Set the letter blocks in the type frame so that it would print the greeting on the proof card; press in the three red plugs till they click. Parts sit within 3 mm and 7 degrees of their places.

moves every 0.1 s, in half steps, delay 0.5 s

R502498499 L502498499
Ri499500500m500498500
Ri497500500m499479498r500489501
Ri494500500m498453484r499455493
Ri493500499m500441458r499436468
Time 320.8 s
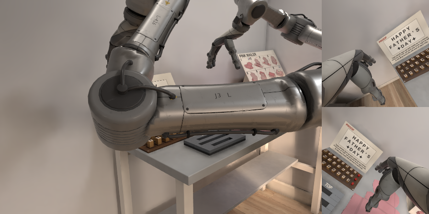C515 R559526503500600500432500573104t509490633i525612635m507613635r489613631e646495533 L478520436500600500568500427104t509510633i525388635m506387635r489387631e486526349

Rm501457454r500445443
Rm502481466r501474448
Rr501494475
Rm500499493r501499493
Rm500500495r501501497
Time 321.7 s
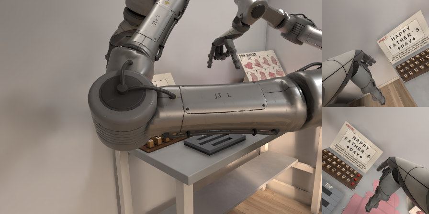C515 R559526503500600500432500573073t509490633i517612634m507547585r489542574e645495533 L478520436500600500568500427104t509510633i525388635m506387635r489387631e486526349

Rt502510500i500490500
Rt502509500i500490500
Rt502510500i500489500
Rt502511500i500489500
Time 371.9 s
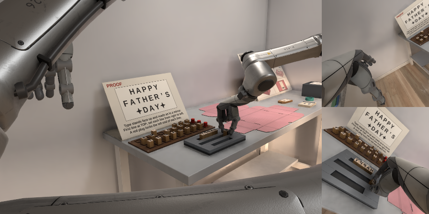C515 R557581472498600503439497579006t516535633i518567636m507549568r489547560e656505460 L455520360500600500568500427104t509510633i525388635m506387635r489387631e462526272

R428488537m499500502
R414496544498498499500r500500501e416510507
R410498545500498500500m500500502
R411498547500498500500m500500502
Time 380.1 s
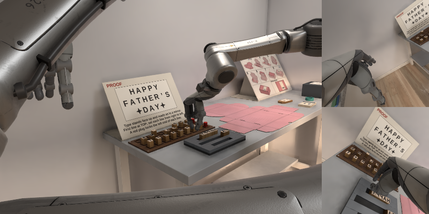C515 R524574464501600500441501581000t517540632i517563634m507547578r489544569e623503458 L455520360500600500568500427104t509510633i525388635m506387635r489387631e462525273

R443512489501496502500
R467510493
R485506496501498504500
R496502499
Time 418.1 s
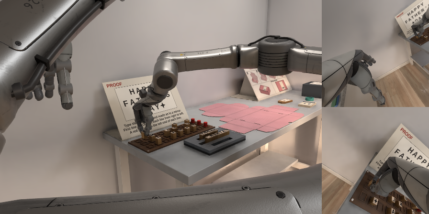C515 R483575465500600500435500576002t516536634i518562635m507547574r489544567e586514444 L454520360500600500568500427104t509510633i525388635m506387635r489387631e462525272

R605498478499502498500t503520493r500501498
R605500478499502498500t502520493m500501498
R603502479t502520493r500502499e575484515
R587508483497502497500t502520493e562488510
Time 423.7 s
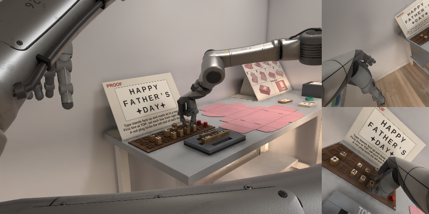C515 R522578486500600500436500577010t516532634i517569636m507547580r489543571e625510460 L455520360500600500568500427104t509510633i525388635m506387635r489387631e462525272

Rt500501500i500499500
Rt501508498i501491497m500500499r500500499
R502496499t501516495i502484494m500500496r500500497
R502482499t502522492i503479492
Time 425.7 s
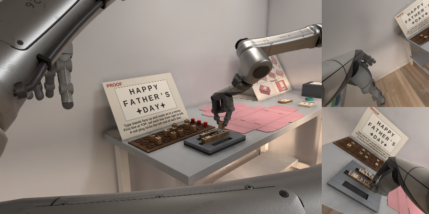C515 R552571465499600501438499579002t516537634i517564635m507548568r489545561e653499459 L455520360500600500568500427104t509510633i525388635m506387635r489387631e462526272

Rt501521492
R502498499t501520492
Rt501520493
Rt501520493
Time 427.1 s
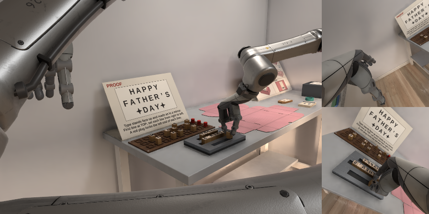C515 R556578462503600496443505582002t516537634i519564636m507549568r489547560e653501459 L455520360500600500568500427104t509510633i525388635m506387635r489387631e462525272

R507504498502500501500t500505498i500494498
Rt500499500i501500500
R505500497i501500500
Rt500499500i501500500
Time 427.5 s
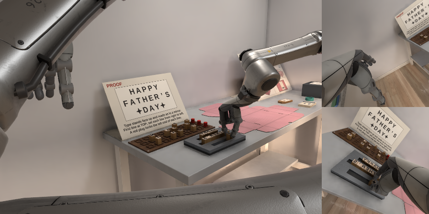C515 R557580462500600500443500582002t516538634i519564636m507549568r489547560e653502460 L455520360500600500568500427104t509510633i525388635m506387635r489387631e462525272

Rt500499500
R502498499t500497500i500502499
Rt499494500i499505499m500499504r500499503
Rt500497500i499502499
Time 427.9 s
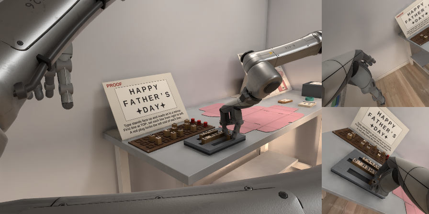C515 R557581462499600502443498582004t516537634i518566636m507549568r489547560e653502459 L455520360500600500568500427104t509510633i525388635m506387635r489387631e462526272

Rt499496500i498506500m500499506r500498505
Ri498506500m500500506r500499505
Ri498506500m500500503r500499506
R502492501i498505500m499500502r500499505
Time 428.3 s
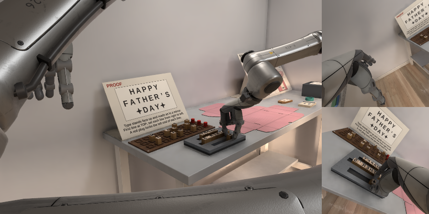C515 R558581461499600502443498582007t516535634i519568636m507549568r489547560e653502459 L455520360500600500568500427104t509510633i525388635m506387635r489387631e462526272

R502474501i498505501m499500502
R494462509t500502500i499501501m499499505r500499502
R480464522500498500500i500497500
R466478537498496499500i500495500m500500503
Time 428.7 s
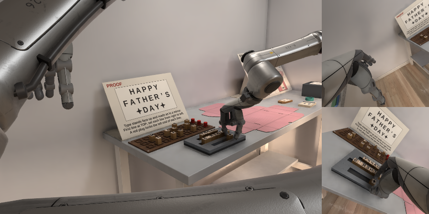C515 R558581461499600502443498582012t515530634i517570634m507547575r489545566e653502459 L455520360500600500568500427104t509510633i525388635m506387635r489387631e462526272

R453488552498496499500t500503500i501497500
R445496562500496500500t501509498i502492498m500501498r500500498
R442498565t500500501i500498500m500501500r500500501
R442498565499496502500t500502499i500496499r499500500
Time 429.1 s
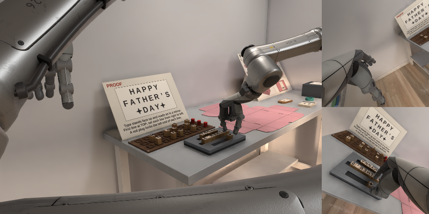C515 R557576463499600502443498582014t515530634i516574635m506547578r490543571e654500459 L455520360500600500568500427104t509510633i525388635m506387635r489387631e462526273

R442498564499496502500t499495501i499504501m500500502r500500501
R442500564501496502500i500501500
R442506565501496502500e436524500
R447512561501496502500
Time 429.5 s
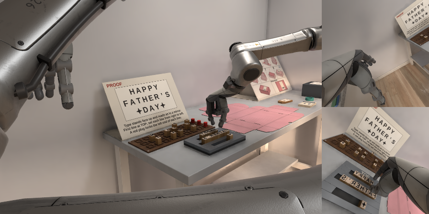C515 R546574474501600500440500580005t516536633i517568634m507547579r490543570e647501460 L455520360500600500568500427104t509510633i525388635m506387635r489387631e462526273

R456514549501496502500
R468512535
R482508522
R494504509
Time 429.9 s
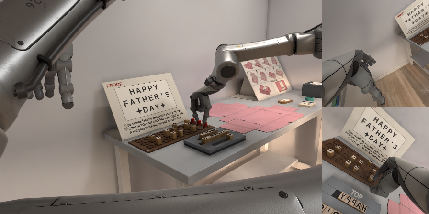C515 R535574486501600499438501579009t516533634i517569635m507547580r489543571e636506461 L455520360500600500568500427104t509510633i525388635m506387635r489387631e462526272

R499500502502500501500
hold
hold
hold
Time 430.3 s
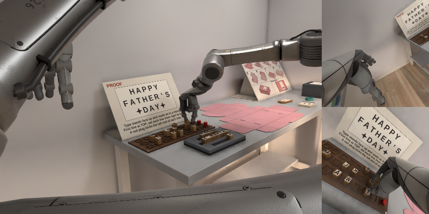C515 R525577498500600499436501577010t515532634i517569635m507547580r489543571e626511460 L455520360500600500568500427104t509510633i525388635m506387635r489387631e462526272

hold
R499504504
R496512507500502500500
R497518503
R498518499t500502500
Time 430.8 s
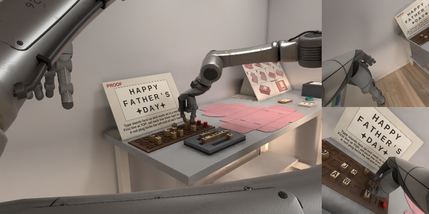C515 R524577499500600500436500577010t515532634i517569635m507547580r489543571e624512460 L455520360500600500568500427104t509510633i525388635m506387635r489387631e462526272

R502512499t501505500i500497501
R502506499
R502502499t501505500i500496500
R502500499t500504500i500494500
Rt500503499i500495499
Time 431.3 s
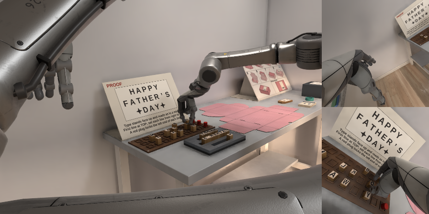C515 R523580500501600499437501578010t515532634i517569635m507547580r489543571e623513460 L455520360500600500568500427104t509510633i525388635m506387635r489387631e462526272

R502496499t501511496i502488496m500500497r500500498
R502482499t502519493i504481492r500500497
R502466499t502522492i504480492m500500496r500500497
R508454492t502522492i503480492m500500497r500500497
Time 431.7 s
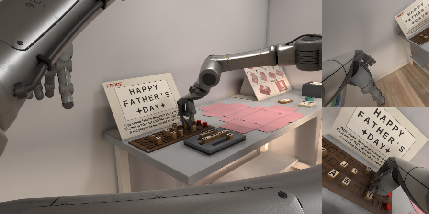C515 R523582500500600500437501578004t516536634i517567636m507547580r489543571e623514460 L455520360500600500568500427104t509510633i525388635m506387635r489387631e462526272

R515452481t502521492m500500497r500500497
R532460457t502521492m500500497r500500497
R551474433500502500500t502521492m500500497r500500497
R559486422t502521492m500500497r500501497
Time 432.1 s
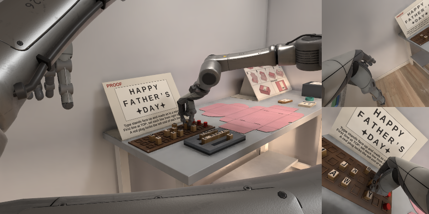C515 R523581500500600500437501578002t516537634i518564635m507547578r490543569e623513460 L455520360500600500568500427104t509510633i525388635m506387635r489387631e462526272

R560494420t502521492m500500497r500501497
R560498419t502521492m500500497
R560500419498502499500t502521492m500500497r500501498
R560502419t502521492m500500497
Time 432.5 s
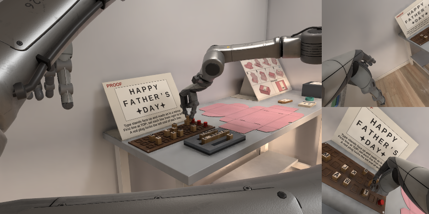C515 R526572495500600500437500578002t516538634i518564635m507548575r490543566e628508460 L455520360500600500568500427104t509510633i525388635m506387635r489387631e462526272

R557502422t502521492m500501498r499501499e534482494
R551508433t502521492r499502499
R541516445t502521492m500501499
R525530467497502497500t502521492
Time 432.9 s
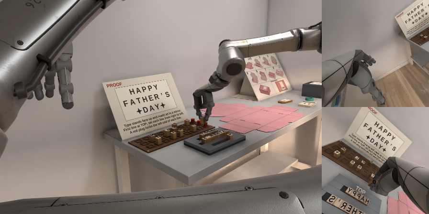C515 R538570479499600501438499578002t516538634i517564635m507548571r490544562e641502460 L455520360500600500568500427104t509510633i525388635m506387635r489387631e462526272

R510536484t502521492
R503526495t502521492
Rt502521492
Rt502521492
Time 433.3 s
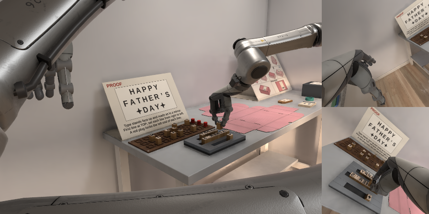C515 R550571463499600501439499579002t516538634i517564635m507548568r489546561e650498459 L455520360500600500568500427104t509510633i525388635m506387635r489387631e462525272

R502498499t502521492
Rt502521492
Rt502521492
Rt502521492
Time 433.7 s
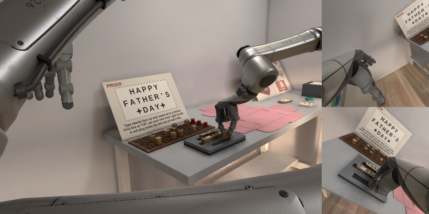C515 R553577459500600499439500579002t516538634i517564635m507549568r489547560e650500459 L455520360500600500568500427104t509510633i525388635m506387635r489387631e462526272

Rt502521492
Rt502521492
R501502502497502497500t502521492
R501506504496504493500t502521492
R501508502499504496500t502521492
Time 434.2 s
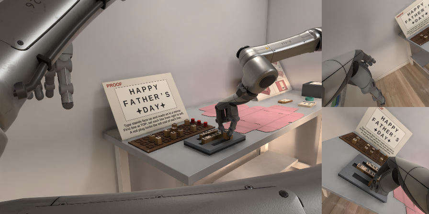C515 R553578459500600499439501579002t516538634i517564635m507549568r489547560e650500459 L455520360500600500568500427104t509510633i525388635m506387635r489387631e462526272

R502506501503502503500t502521492
R505506497507500506500t502521492
R505508497509500506500t502521492
R505508497507500506500t502521492
R504506499505500503500t502516495i502485495
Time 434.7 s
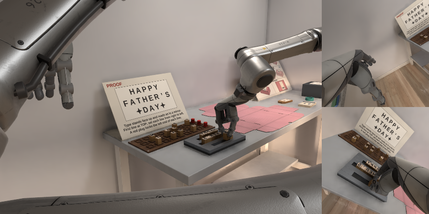C515 R553579459503600497441504581002t516538634i517564635m507549568r489547560e649501460 L455520360500600500568500427104t509510633i525388635m506387635r489387631e462526272

R505502497t501505499i501495499
R505500497t500499500i500501500
hold
Rt500499500
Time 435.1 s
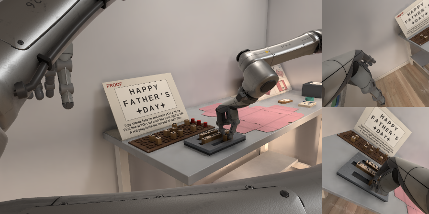C515 R554581459499600502441498581002t516538634i517564635m507549568r489547560e649502460 L455520360500600500568500427104t509510633i525388635m506387635r489387631e462525272

Rt500499500i500500499
Rt500497500i500502500
Rt499493500i499505500m500499503r500499503
R502490499t499493500i499506500m500499505r501497507
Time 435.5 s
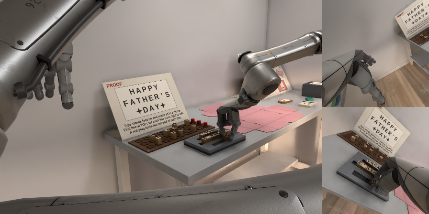C515 R554581459498600504441496581005t516537634i517566636m507549568r489547560e649502460 L455520360500600500568500427104t509510633i525388635m506387635r489387631e462526272

R502472499t499493500i499506500m500498508r501497507
R491462502t500501500i499502500m500499506r500499505
R471466509498498499500i500498500m500500505r500500503
R444478518498496499500i500496500m500500502r500500503
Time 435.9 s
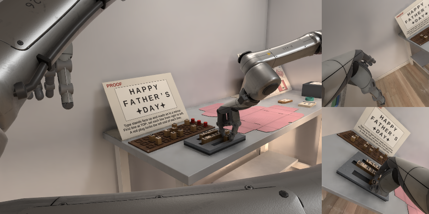C515 R554581459499600504441496581007t516535634i517567635m507549568r489547560e650502460 L455520360500600500568500427104t509510633i525388635m506387635r489387631e462526272

R416488528498496499500m500500502r500499503e427502502
R400494534498496499500t500501500m500500502
R396496535m500500502
R398502536499496502500m500500502
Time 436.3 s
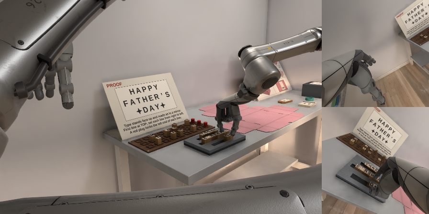C515 R553576460498600504441496581014t515529634i516573635m507547575r489544568e650500459 L455520360500600500568500427104t509510633i525388635m506387635r489387631e462526272

R398506536499496502500
R409510532499496502500
R428512523499496502500
R455512515m499500501
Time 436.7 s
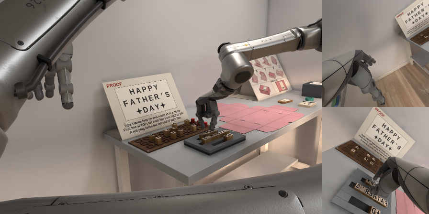C515 R534574466500600501439499579010t515532634i517569635m507547578r489543571e637500460 L455520360500600500568500427104t509510633i525388635m506387635r489387631e462526272

R477508509
R491504504
R499502502502500501500
R502500501
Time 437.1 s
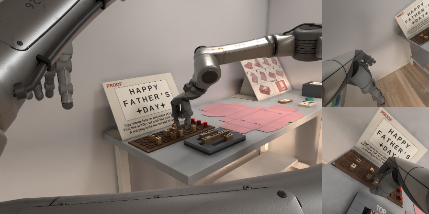C515 R514575473501600499436501577010t515532634i517569635m507547579r489543571e618506458 L454520360500600500568500427104t509510633i525388635m506387635r489387631e462525272

hold
hold
hold
R501504502
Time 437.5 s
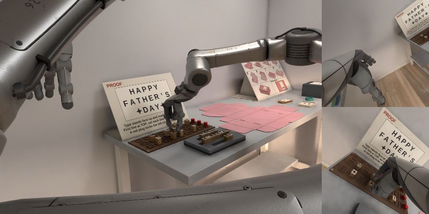C515 R509577475500600500436500577010t515532634i517569635m506547580r489543571e612509456 L455520360500600500568500427104t509510633i525388635m506387635r489387631e462525272

R498512506499498502500
R498518506
R501518502t500501500i500498500
R502514499t500504500i500495500
R503508497t501504500
R502502499t501504500i501495500
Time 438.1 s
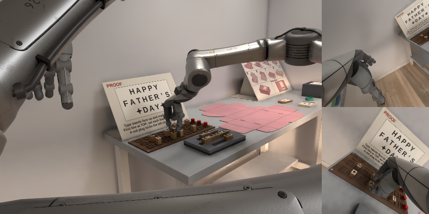C515 R509578475500600500436500577010t515532634i517569635m506547580r489543571e611509456 L455520360500600500568500427104t509510633i525388635m506387635r489387631e462525272

Rt501504500i501495500
Rt500506498i501492498m500500499
R502496499t501514495i502485494m501500497r500500497
R502482499t502521492i503479491m501500496
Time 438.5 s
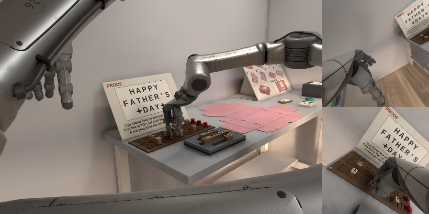C515 R508581476500600500435500576008t516533634i517568636m506547580r489543571e611511456 L455520360500600500568500427104t509510633i525388635m506387635r489387631e462525272

R504466499t502521492i503481492r500500497
R511454497500502500500t502522492m500500497r500500497
R521452491t502521493i504481492m500500497r500500497
R547460479500502500500t502521493m500500497r500500497
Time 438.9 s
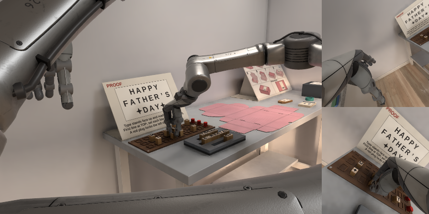C515 R508582476500600500435500576004t516535635i517564636m506547580r489543571e611512456 L455520360500600500568500427104t509510633i525388635m506387635r489387631e462525272

R568474468t502521493m500500497r500501497
R579486465500502500500t502521493m500500497r500501497
R582496463t502520493i501480492m500500497r500501497
R581500465499502498500t503520493m500500497r500501498
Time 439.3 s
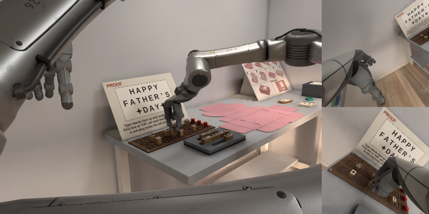C515 R509576475500600500436500577002t516536634i517563635m507547576r489543567e612509456 L455520360500600500568500427104t509510633i525388635m506387635r489387631e462525272

R581500465t503520493m500501497r500501498
R582500463499502498500e558484500
R580504463498504499500t503520493m500501498r500502499e556482498
R571508467e548496500
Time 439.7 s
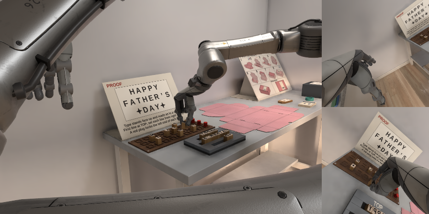C515 R521570470499600501437499577002t516537634i520563635m507547572r489544563e624503458 L455520360500600500568500427104t509510633i525388635m506387635r489387631e462525272

R558516474499502498500e539504502
R537530483e518510503
R517538492
R505526497
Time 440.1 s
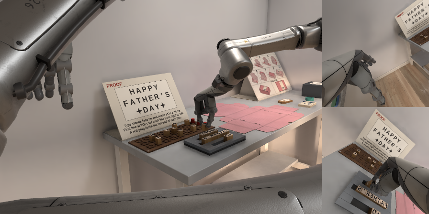C515 R538571462499600501438499578002t516537634i519563636m507548569r489545561e638499459 L455520360500600500568500427104t509510633i525388635m506387635r489387631e462526272

hold
hold
hold
hold
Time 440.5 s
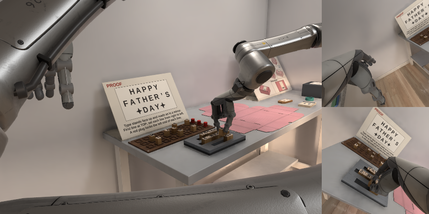C515 R549574457499600501439499579002t516537634i519563636m507548568r489547560e646499459 L455520360500600500568500427104t509510633i525388635m506387635r489387631e462526272

hold
R501500502497506497500
R501502504490516491500
R501504504492516492500t505520493
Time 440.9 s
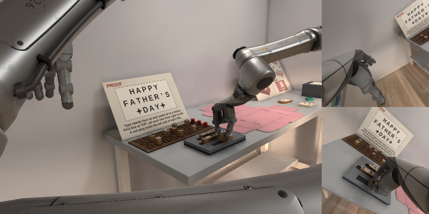C515 R550578456500600500439500579002t516537634i519563636m507548568r489547560e646500460 L455520360500600500568500427104t509510633i525388635m506387635r489387631e462526272

R501506504501510498500t505520493
R504506501507504504500t505520493
R505508497509500506500t505521493
R505508497507498506500t506521493
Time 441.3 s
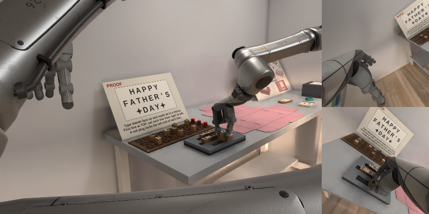C515 R550578457501600498442502581002t516537634i519563636m507548568r489547560e645500460 L455520360500600500568500427104t509510633i525388635m506387635r489387631e462526272

R506508500505500503500t506521493
R506506500t503511497i500490496
R505502497t500500499i500499500
Rt500499500i500501500
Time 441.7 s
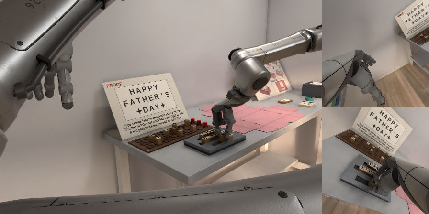C515 R550579457502600498447503585002t516537634i519563636m507548568r489547560e643501460 L455520360500600500568500427104t509510633i525388635m506387635r489387631e462526272

hold
R502500499t500499500i500500499
Rt500499500i500501500
Rt499495500i500505500m500500501
